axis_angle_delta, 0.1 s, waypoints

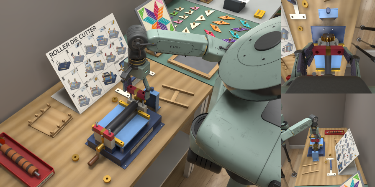R 591 -122 187, 0 0 -100, -100 1 0, 83. Base. Camera 59 607 1022, 42 -60 -68, -81 -58 1

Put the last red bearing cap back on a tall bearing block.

position: 0.0 0.0 -0.3; rotation: -0.88 0.46 -0.13 0.2; gripper: 7.5
base: 0.0 0.0 0.0
